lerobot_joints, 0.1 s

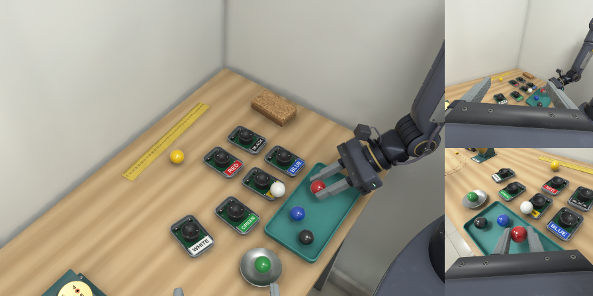R joints -4 35 -24 143 121 47 -5, 376 -124 55, 54 57 -62, 72 -69 -1, 31. L joints 66 2 9 128 65 89 41, 336 272 282, 61 -79 -7, -78 -62 10, 110. Torso joints 488. Camera 218 447 812, 39 -53 -75, -79 -61 2
{"right_j1.pos": -4.0, "right_j2.pos": 34.7, "right_j3.pos": -23.9, "right_j4.pos": 143.2, "right_j5.pos": 121.0, "right_j6.pos": 46.9, "right_j7.pos": -4.6, "right_grip.pos": 29, "left_j1.pos": 65.9, "left_j2.pos": 1.7, "left_j3.pos": 9.3, "left_j4.pos": 127.7, "left_j5.pos": 64.7, "left_j6.pos": 89.1, "left_j7.pos": 40.8, "left_grip.pos": 100, "t1.pos": 488.4}

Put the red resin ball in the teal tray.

{"right_j1.pos": -3.6, "right_j2.pos": 37.2, "right_j3.pos": -24.3, "right_j4.pos": 143.3, "right_j5.pos": 123.2, "right_j6.pos": 48.5, "right_j7.pos": -7.2, "right_grip.pos": 0, "left_j1.pos": 65.9, "left_j2.pos": 1.7, "left_j3.pos": 9.3, "left_j4.pos": 127.7, "left_j5.pos": 64.7, "left_j6.pos": 89.1, "left_j7.pos": 40.8, "left_grip.pos": 100, "t1.pos": 488.4}
